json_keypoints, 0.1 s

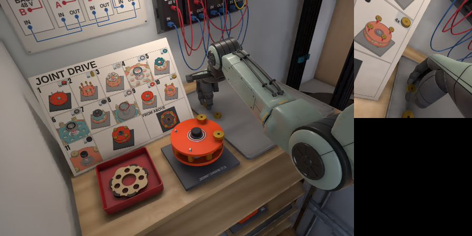R 718 -106 35, 0 0 -100, 95 -30 0, 19, tips 19 35 148, 31 73 150, 8 75 150, -13 50 68. Base. Camera 155 265 504, 72 -31 -62, -48 -87 -11
{"arm": {"points": [718.1, -105.4, 154.9, 699.2, -99.9, 35.0, 736.7, -111.8, 34.9], "thumb": [19.3, 35.3, 148.5], "index": [30.8, 73.0, 150.2], "middle": [8.4, 74.6, 150.0], "ring": [-13.3, 50.2, 68.4]}, "base": [0.0, 0.0, 0.000]}

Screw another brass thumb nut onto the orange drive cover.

{"arm": {"points": [715.6, -101.4, 179.0, 703.4, -98.1, 59.0, 727.2, -105.6, 59.0], "thumb": [20.4, 47.3, 145.5], "index": [29.8, 68.1, 148.6], "middle": [8.0, 69.4, 148.4], "ring": [-13.8, 51.6, 67.4]}}
